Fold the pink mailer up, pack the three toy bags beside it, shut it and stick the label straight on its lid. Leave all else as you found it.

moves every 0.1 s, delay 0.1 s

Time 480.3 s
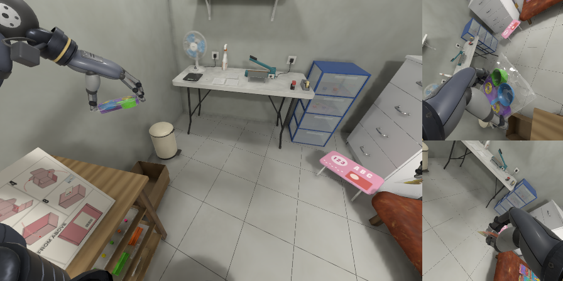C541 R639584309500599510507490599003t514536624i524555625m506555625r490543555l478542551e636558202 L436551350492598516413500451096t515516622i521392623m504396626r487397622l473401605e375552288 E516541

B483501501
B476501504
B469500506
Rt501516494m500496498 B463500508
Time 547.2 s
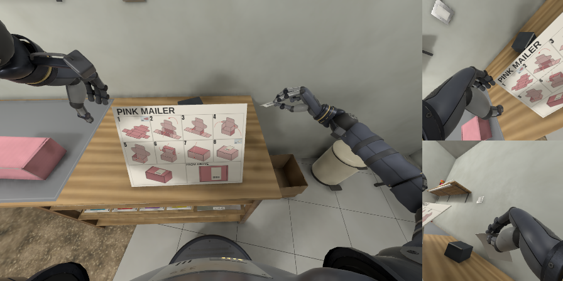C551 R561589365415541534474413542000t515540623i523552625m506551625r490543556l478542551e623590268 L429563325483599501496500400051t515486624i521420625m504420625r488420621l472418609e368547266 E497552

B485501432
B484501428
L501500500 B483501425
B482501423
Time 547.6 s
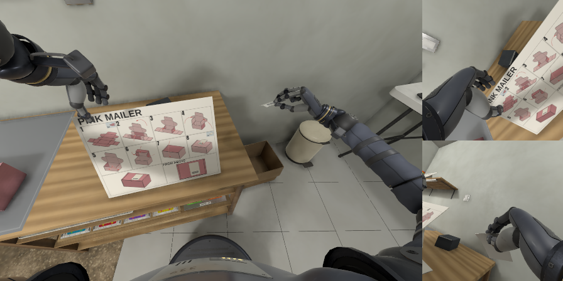C552 R561589365416541534475413542000t515540623i523552625m506551625r490543556l478542551e623589268 L429563325483599501496500400051t515486624i521420625m504420625r488420621l472418609e367547265 E497552

B482501420
B481502418
B481502415
B481502415
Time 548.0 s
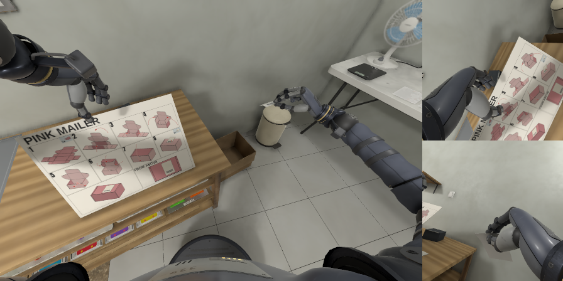C552 R561589365416541534475413542000t515540623i523552625m506551625r490543556l478542551e622589269 L429563325483599501496500400051t515486624i521420625m504420625r488420621l472418609e367547265 E497552

B481502415
R500500500t499507498 B480502414
B480502414
R500499499 B481502414
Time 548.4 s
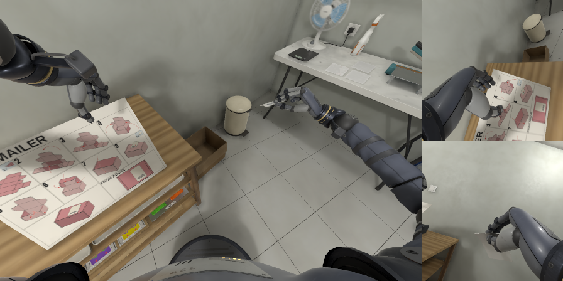C552 R561589365415541534475413542000t515540623i523552625m506551625r490543556l478542551e624590264 L429563325483599501496500400051t515486624i521420625m504420625r488420621l472418609e369547268 E497552

B481502414
B481502415
B481502417
B482502420
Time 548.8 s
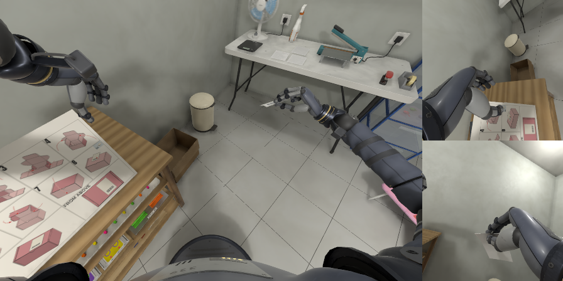C552 R561589365415541534475413542000t515540623i523552625m506551625r490543556l478542551e624589264 L429563325483599501496500400051t515486624i521420625m504420625r488420621l472418609e369547268 E497552

B482502422
B483502424
B484502427
B485502430
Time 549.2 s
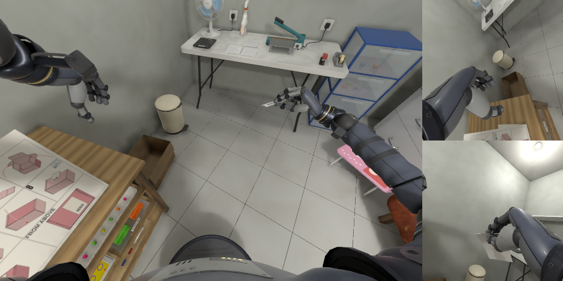C552 R561589365415541534475413542000t515540623i523552625m506551625r490543556l478542551e624589264 L429563325483599501496500400051t515486624i521420625m504420625r488420621l472418609e369547269 E497552

B485502434
R499500500 B486502438
L499500499 B487502443
B489502448
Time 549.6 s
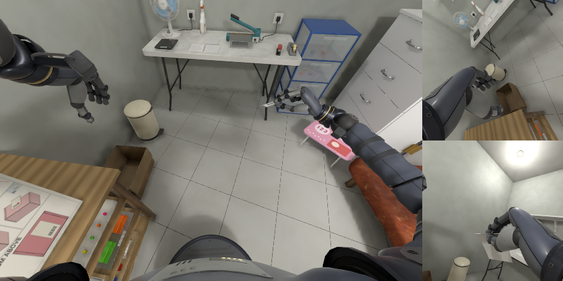C551 R561589365415541534475413542000t515540623i523552625m506551625r490543556l478542551e624590264 L429563325483598501496500400051t515486624i521420625m504420625r488420621l472418609e369547268 E497552

L499500500 B490501452
R499500501 B491501457
B491501461
B493501467
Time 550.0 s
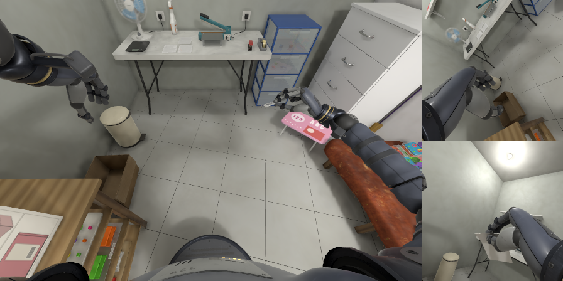C552 R561589365415541534475413542000t515540623i523552625m506551625r490543556l478542551e623590266 L429563325483599501496500400051t515486624i521420625m504420625r488420621l472418609e368547267 E497552

B494501473
R499500500 L499500500 B496501478
B497501483
R498500501500499500500 L499500499 B498501490
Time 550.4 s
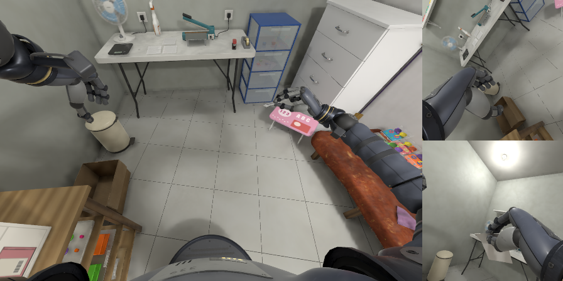C552 R561589365416541534475413542000t515540623i523552625m506551625r490543556l478542551e624590264 L429563325483599501496500400051t515486624i521420625m504420625r488420621l472418609e369547268 E497552

hold
B497501498
B491501499
B484501500
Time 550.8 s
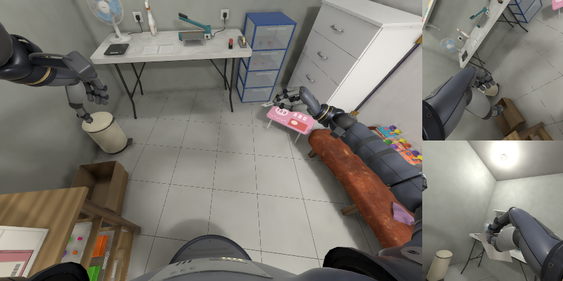C552 R560589365415541533474413542000t515540623i523552625m506551625r490543556l478542551e624590264 L429563325483599501496500400051t515486624i521420625m504420625r488420621l472418609e369547267 E497552

B477501505
R501498497 B471501508
B465500510
B460500511
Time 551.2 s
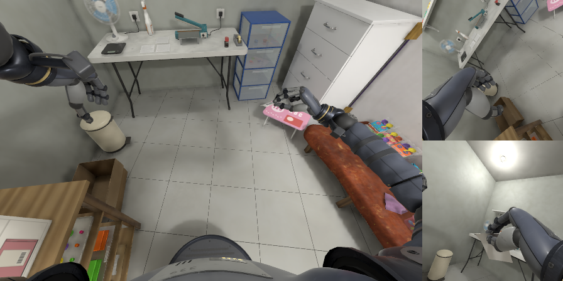C552 R560589365415541534474413542000t515540623i523552625m506551625r490543556l478542551e624590266 L428563325483599501496500400051t515486624i521420625m504420625r488420621l472418609e369547269 E497552

B455500511
B450499510
B445499510
B440498508
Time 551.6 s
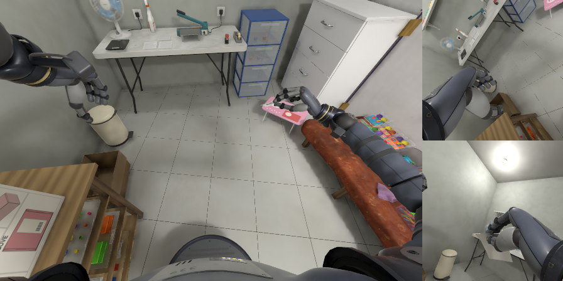C552 R560589365415541534474413542000t515540623i523552625m506551625r490543556l478542551e624590267 L428563325483599501496500400051t515486624i521420625m504420625r488420621l472418609e369547271 E497552

B436498507
B433498506
B431498503
B429498502
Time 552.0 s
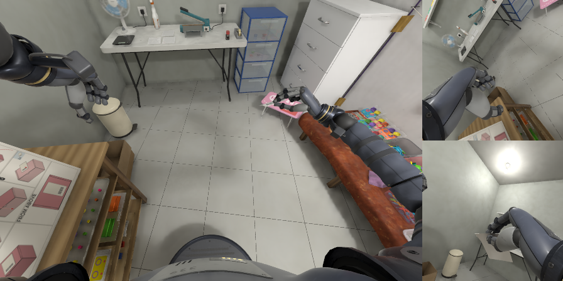C552 R560589365415541534474413542000t515540623i523552625m506551625r490543556l478542551e624590268 L428563325483599501496500400051t515486624i521420625m504420625r488420621l472418609e369547272 E497552

B427498501
B425498500
B425498499
B425499497
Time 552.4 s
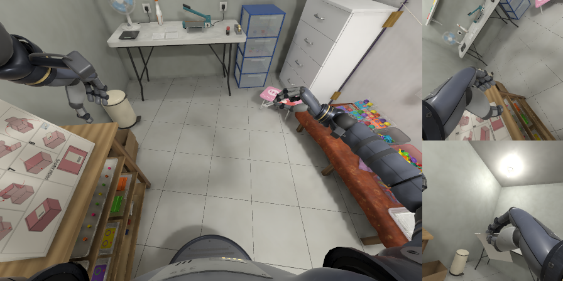C551 R560589365415541534474413542000t515540623i523552625m506551625r490543556l478542551e624590265 L428563325483599501496500400051t515486624i521420625m504420625r488420621l472418609e369547268 E497552

B426499497
B427499497
B429499498
B431499497
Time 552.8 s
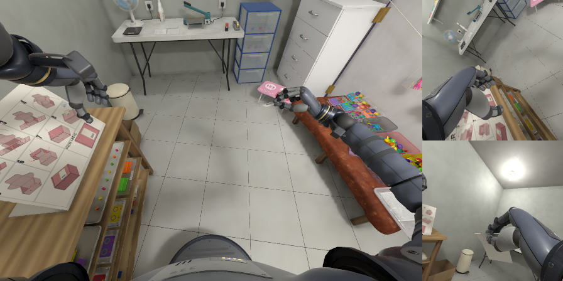C551 R560589365415541534474413542000t515540623i523552625m506551625r490543556l478542551e624590265 L428563325483599501496500400051t515486624i521420625m504420625r488420621l472418609e369547268 E497552

B434499498
B438500498
B441500498
B445500499
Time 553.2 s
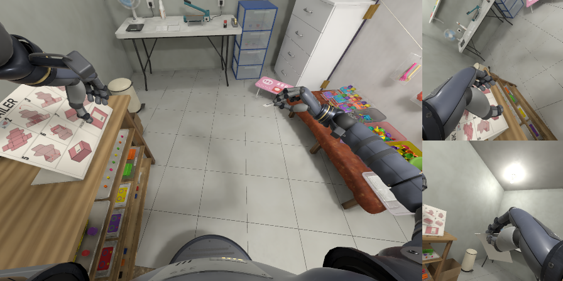C551 R560589365415541534474413542000t515540623i523552625m506551625r490543556l478542551e624590268 L428563325483599501496500400051t515486624i521420625m504420625r488420621l472418609e368547271 E497552

B450500500
B456500499
B461500500
B466500500
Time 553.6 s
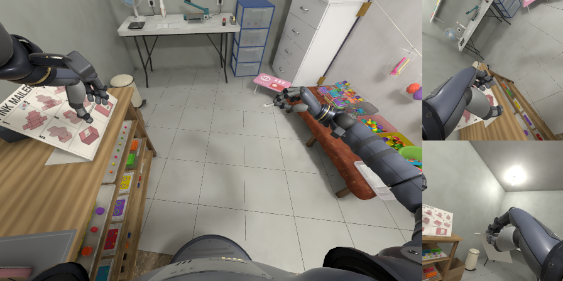C551 R560589365415541534474413542000t515540623i523552625m506551625r490543556l478542551e624590265 L428563325483599501496500400051t515486624i521420625m504420625r488420621l472418609e369547268 E497552

B472500500
B479500500
B485500500
B491500501
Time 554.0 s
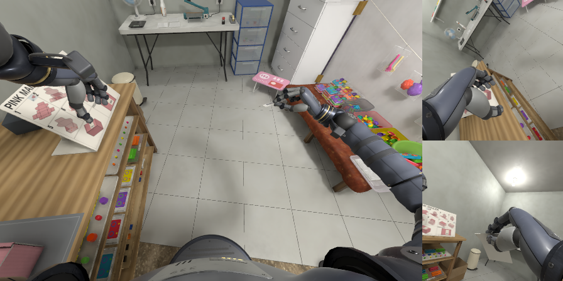C551 R560589365415541534474413542000t515540623i523552625m506551625r490543556l478542551e624590265 L428563325483599501496500400051t515486624i521420625m504420625r488420621l472418609e369547268 E497552

hold
B500500506
B501500514
B500500522
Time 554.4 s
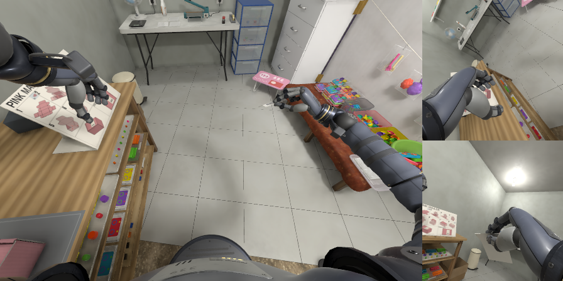C552 R560589365415541534474413542000t515540623i523552625m506551625r490543556l478542551e624590264 L428563325483598501496500400051t515486624i521420625m504420625r488420621l472418609e369547268 E497552

R498499500 B500500528
L498500499 B500500534
B500500540
B500500547
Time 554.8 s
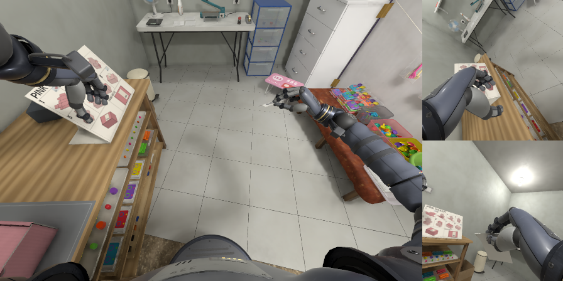C552 R560589365415541534474413542000t515540623i523552625m506551625r490543556l478542551e624590265 L428563325483599501496500400051t515486624i521420625m504420625r488420621l472418609e368547268 E497552

R499500500 B500500552
B500500558
L499500499 B500500562
B500500567
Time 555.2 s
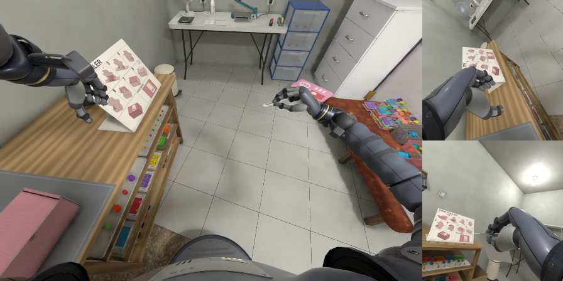C552 R560589365415541534474413542000t515540623i523552625m506551625r490543556l478542551e624590265 L428563325483599501496500400051t515486624i521420625m504420625r488420621l472418609e368547267 E497552

B500500571
B500500576
R499499500 B500499579
B500499581
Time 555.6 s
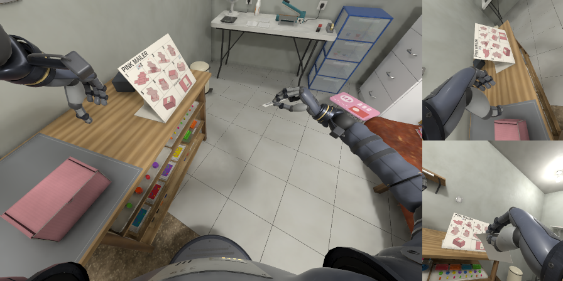C552 R560589365415541534474413542000t515540623i523552625m506551625r490543556l478542551e624590265 L428563325483599501496500400051t515486624i521420625m504420625r488420621l472418609e368547267 E497552

B500499583
L500499499 B501499585
B501499586
R500500500 B500499586
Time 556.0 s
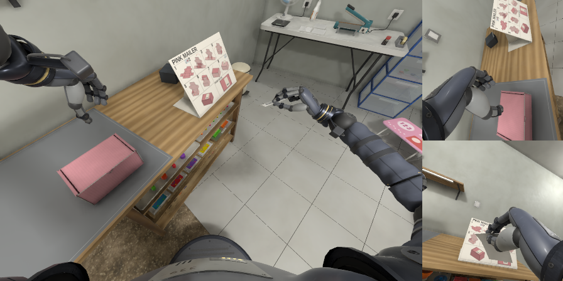C552 R560589365415541533474413542000t515540623i523552625m506551625r490543556l478542551e623590265 L428563325483599501496500400051t515486624i521420625m504420625r488420621l472418609e368547267 E497552

B500499586
B500499585
B500499584
B500499582
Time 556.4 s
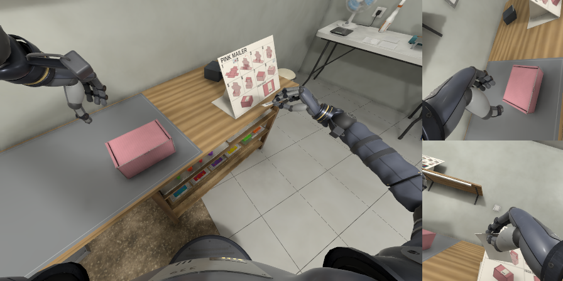C552 R560589365415541533474413542000t515540623i523552625m506551625r490543556l478542551e625590261 L428563325483599501496500400051t515486624i521420625m504420625r488420621l472418609e370547271 E497552

B501499579
B501499575
B501499572
B500499568
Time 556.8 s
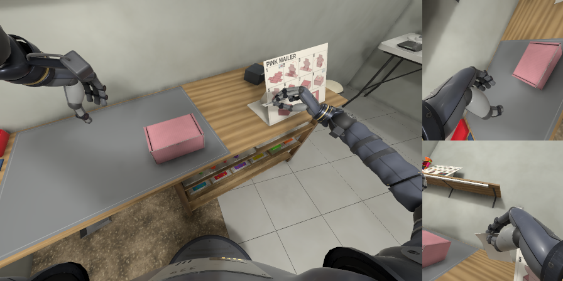C552 R560589365415541533474413542000t515540623i523552625m506551625r490543556l478542551e624590265 L428563325483599501496500400051t515486624i521420625m504420625r488420621l472418609e368547267 E497552

B500499563
R501500499 B501499557
L501500500 B501499551
B501499546
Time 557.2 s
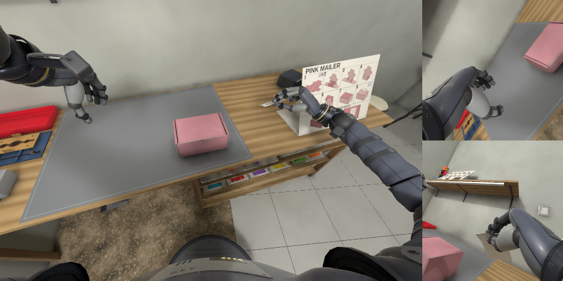C552 R560589365415541534474413542000t515540623i523552625m506551625r490543556l478542551e624590265 L428563325483599501496500400051t515486624i521420625m504420625r488420621l472418609e369547267 E497552

B501499540
B501499533
B500499527
R501500499 B500499520
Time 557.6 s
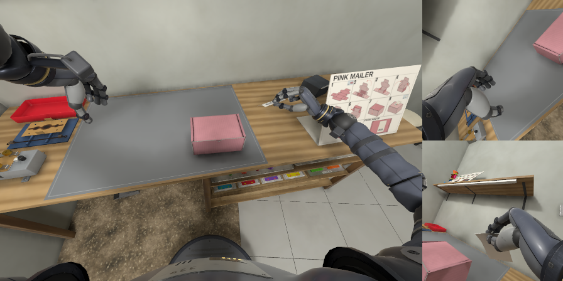C552 R560589365415541534474413542000t515540623i523552625m506551625r490543556l478542551e624590265 L428563325483599501496500400051t515486624i521420625m504420625r488420621l472418609e369547267 E497552

L501500500 B500499512
R502500499 L501500501
L501500501
R501500500
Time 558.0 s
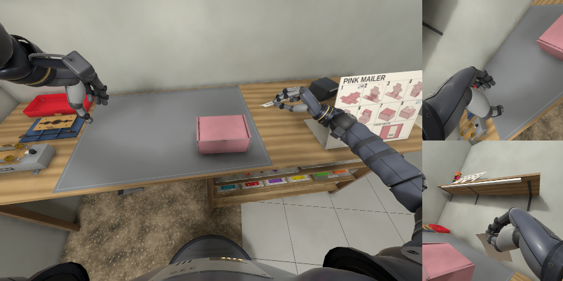C552 R560589365415541534474413542000t515540623i523552625m506551625r490543556l478542551e624590265 L428563325483599501496500400051t515486624i521420625m504420625r488420621l472418609e369547268 E497552

hold
hold
R479501498498502504500 L513511511498512499500 B500500500
R459503496496504507500 L526522523497525498500
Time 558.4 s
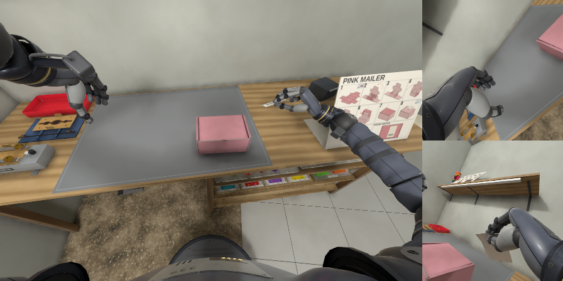C551 R557589365415540534477413543000t515540623i523552625m506551625r490543556l478542551e623591265 L430564327483599501489499401051t515486624i521420625m504420625r488420621l472418609e369548269 E497552

R450505495494505509500 L531529529496530497500
R450505495494505509500 L530529530496531497500
R450504494495505509500 L532528529496531497500
R451504494495506509500 L533527528496531498500
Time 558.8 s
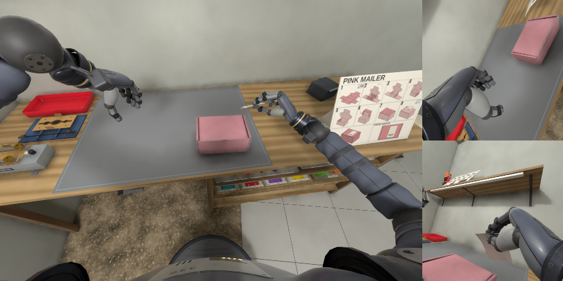C552 R536591363413531537491414551000t515540623i523552625m506551625r490543556l478542551e616601264 L444576339488599501447494415051t515486624i521420625m504420625r488420621l472418609e374555277 E497552

R452504495495506509500 L532528528495531499500
R455503495495505508500 L532528529495530499500
R471502497497503505500 L532528529495530499500
L533528529496530500500
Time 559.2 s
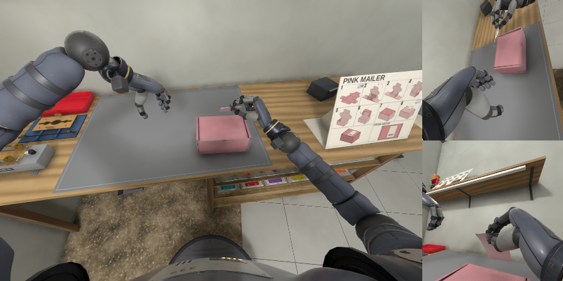C552 R518592361412524542504418557000t515540623i523552625m506551625r490543556l478542551e604613264 L458588351489599498416489447051t515486624i521420625m504420625r488420621l472418609e386562291 E497552

R500500499 L533528528496530501500e542509534
L531525526496528501500e543504531
L519515517498518501500
L506505506
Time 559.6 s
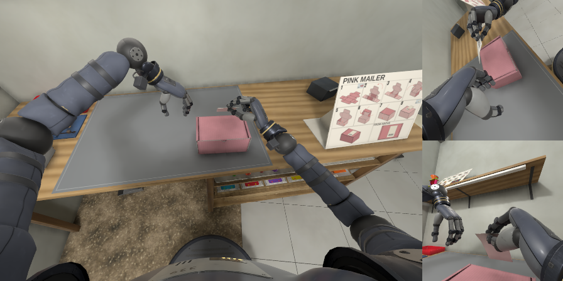C552 R518592361412524542505418557000t515540623i523552625m506551625r490543556l478542551e603613263 L469598361486599496403486483051t515486624i521420625m504420625r488420621l472418609e402564303 E497552

L499500500501501500500
hold
hold
R501511502 L507501502
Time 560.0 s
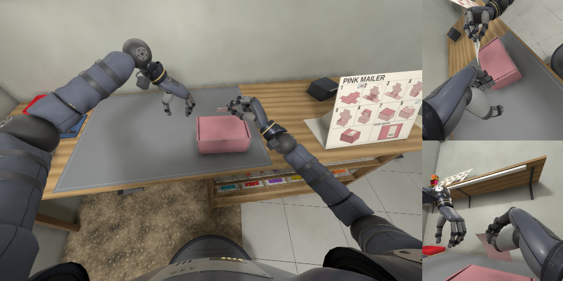C552 R518592361412524542504418557000t515540623i523552625m506551625r490543556l478542551e603613264 L469598361486599497402486484051t515486624i521420625m504420625r488420621l472418609e402564303 E497552

R501519502 L512501504
R500519501 L515502505
R500514500 L515502505
R500512497 L515502504
